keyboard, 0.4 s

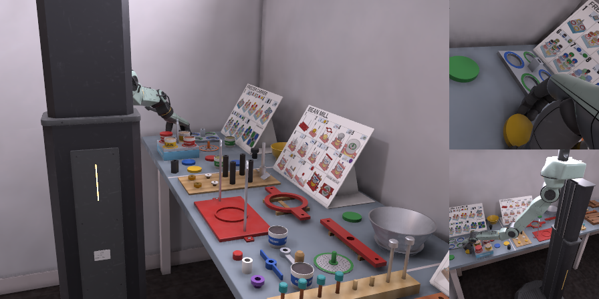R -219 581 2019, 0 100 0, 75 0 66, 55, tips 20 18 149, 31 92 150, 8 93 150, -13 48 80. Base. Camera 600, 1 29 96, 100 -2 0

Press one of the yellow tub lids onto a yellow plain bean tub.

> x17 thumb 0 -1 -1 index 0 2 -1 middle 0 1 0 ring 0 0 -3
